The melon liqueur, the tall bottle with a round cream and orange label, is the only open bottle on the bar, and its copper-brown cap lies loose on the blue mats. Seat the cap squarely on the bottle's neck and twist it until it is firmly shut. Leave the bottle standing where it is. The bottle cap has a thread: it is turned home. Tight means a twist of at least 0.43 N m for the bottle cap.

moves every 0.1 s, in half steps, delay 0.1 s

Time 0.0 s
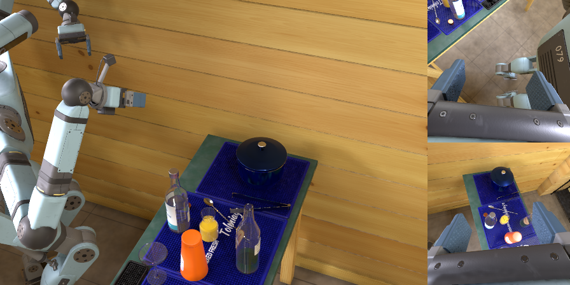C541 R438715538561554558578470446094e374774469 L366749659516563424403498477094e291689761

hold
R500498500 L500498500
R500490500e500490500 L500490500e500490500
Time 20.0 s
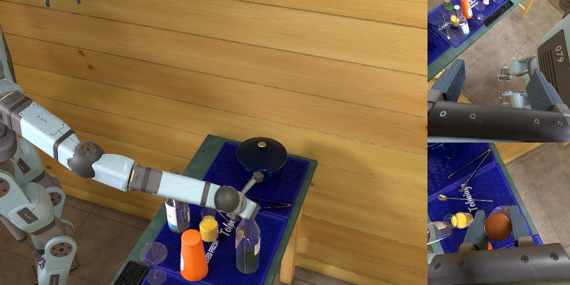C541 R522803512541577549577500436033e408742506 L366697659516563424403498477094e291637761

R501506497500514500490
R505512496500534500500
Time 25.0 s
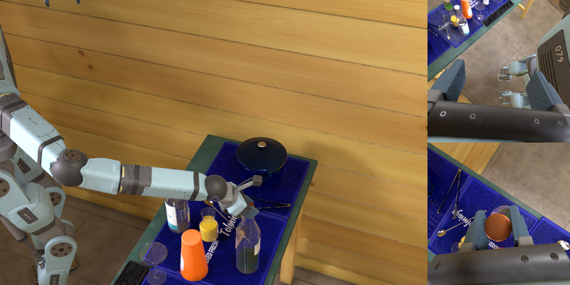C541 R523803511561576522534500406033e400738493 L365697659516563424403498477094e291637761

R500522500
R500524500
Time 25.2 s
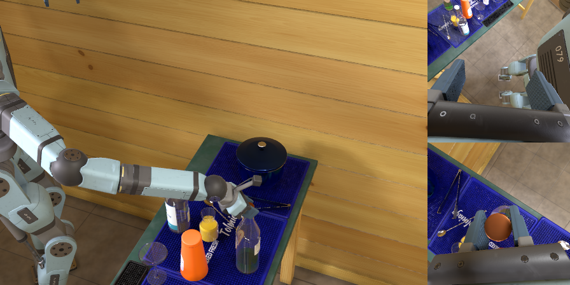C541 R523803511561576522534500406033e400739494 L365697659516563424403498477094e291637761

R502528499
hold
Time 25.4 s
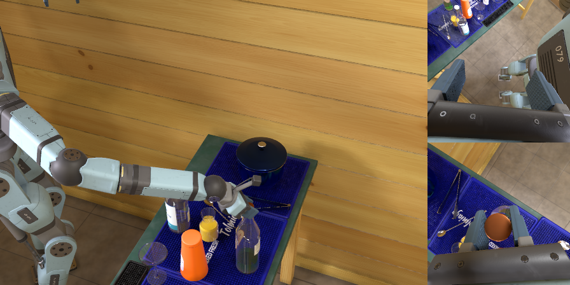C541 R523803511561576522534500406033e400739494 L365697659516563424403498477094e291637761

R503530501
hold
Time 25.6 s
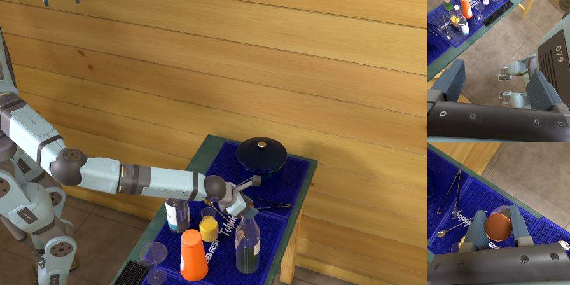C541 R523803511562576522534500406033e400739494 L365697659516563424403498477094e291637761

hold
R502532499
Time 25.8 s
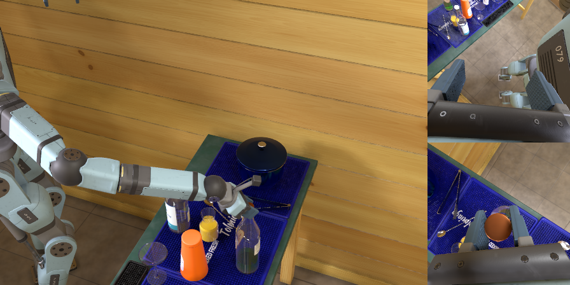C541 R523803511562576522533500406033e400739494 L364697659516563424403498477094e291637761

R504532499499508503500
R506532498499522503500
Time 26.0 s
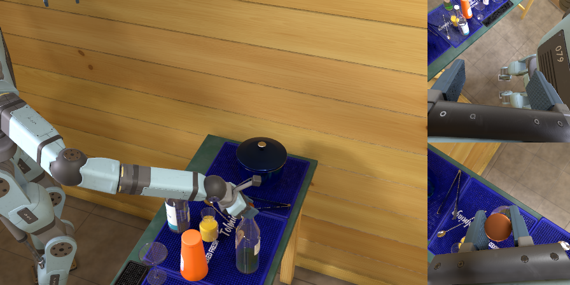C541 R523803511562576521533500405033e400739494 L364697659516563424403498477094e291637761

R505532496499532503500
R505532496500534504500
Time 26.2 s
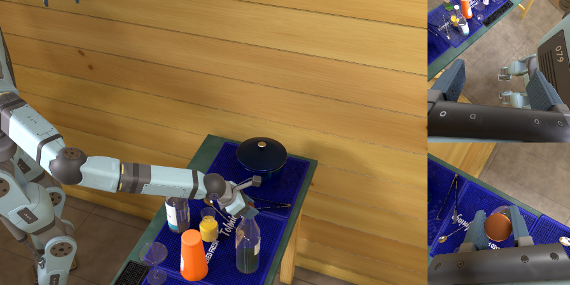C541 R523803510564575513519500402033e400737493 L364697659516563424403498477094e291637761

R504532494500534504500
R505530496499536503500
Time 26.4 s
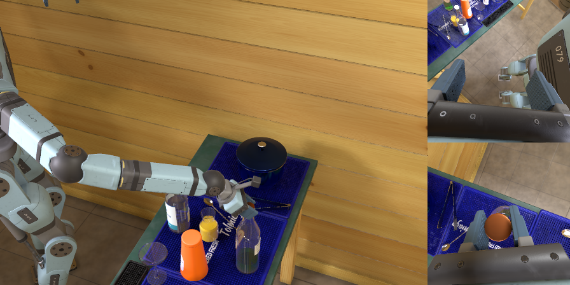C541 R523803510565576507510500401033e401736494 L364697659516563424403498477094e291637761

R504532494500536504500
R504532494500536504500
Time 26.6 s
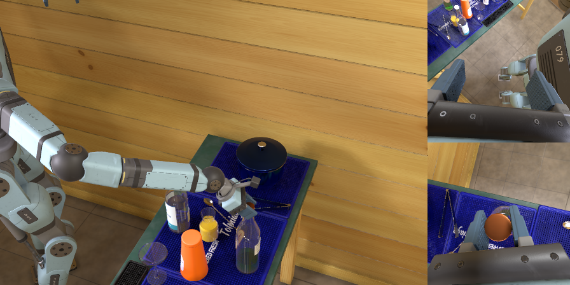C541 R523803510565576496493500400033e402735494 L364697659516563424403498477094e291637761

R502530495499534503500
R504532494501534504500
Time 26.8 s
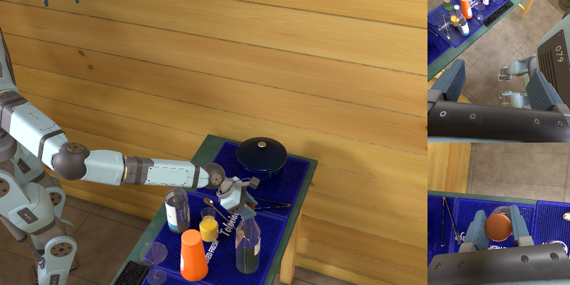C541 R523803509565576489483500401033e402735495 L364697659516563424403498477094e291637761

R504532494501536504500
R502530495500538504500
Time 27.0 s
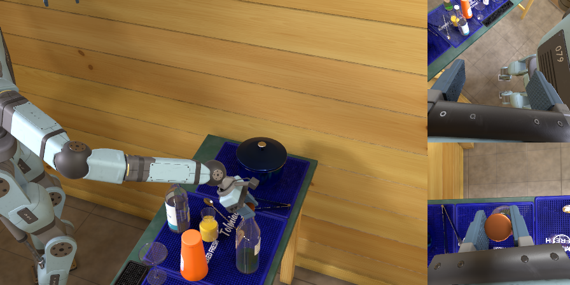C541 R523803509563576482471500404033e403735496 L364697659516563424403498477094e291637761

R502530495501538504500
R502530495501538504500
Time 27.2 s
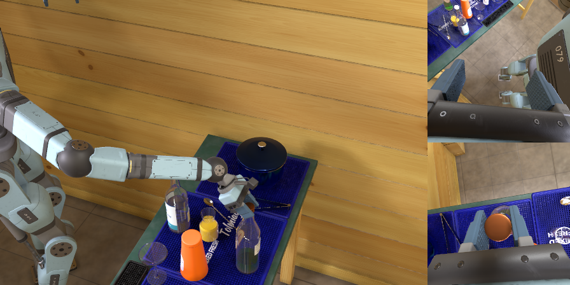C541 R523803509560576473459500409033e404735498 L364697659516563424403498477094e291637761

R502530495501532504500
R503530497501524502500
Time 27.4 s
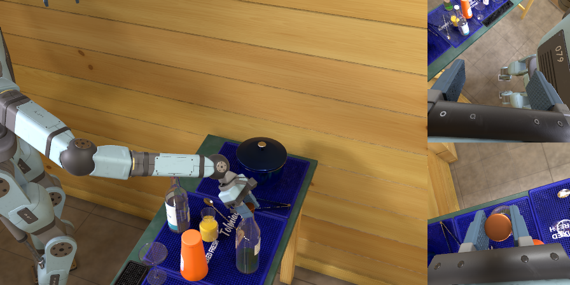C541 R523803508555576465447500415033e407736501 L364697659516563424403498477094e291637761

R505530496501518502500
R505530496501516504500
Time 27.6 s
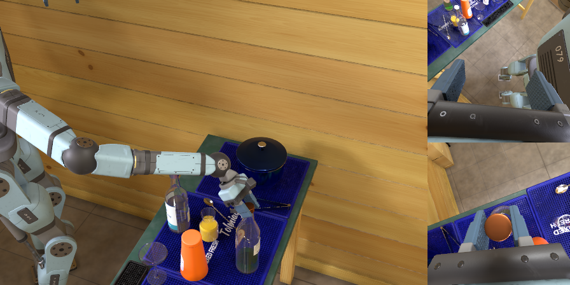C541 R523803508554576463443500418033e407736502 L364697659516563424403498477094e291637761

R505530496501516502500
R504530494501516502500
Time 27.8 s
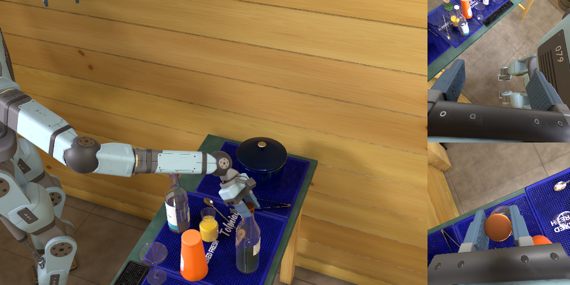C541 R523803509552576460439500421033e408737503 L364697659516563424403498477094e291637761

R503530492501522504500
R501530493501530504500
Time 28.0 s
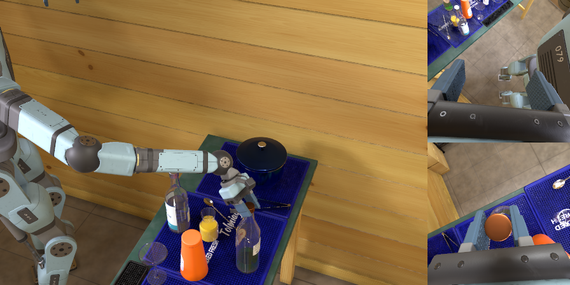C541 R523803508550576458435500424033e408737504 L364697659516563424403498477094e291637761

R502530495501526504500
R503530497501514502500
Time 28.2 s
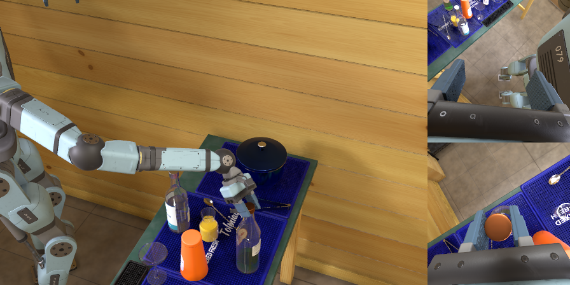C541 R523803508545576453428500431033e410738507 L364697659516563424403498477094e291637761

hold
hold
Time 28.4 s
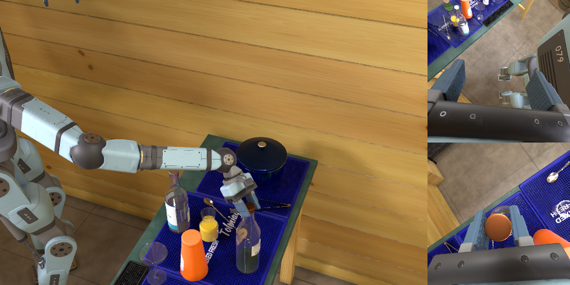C541 R523803508544576452426500433033e411738508 L364697659516563424403498477094e291637761

R501518497
R497506499501504504511
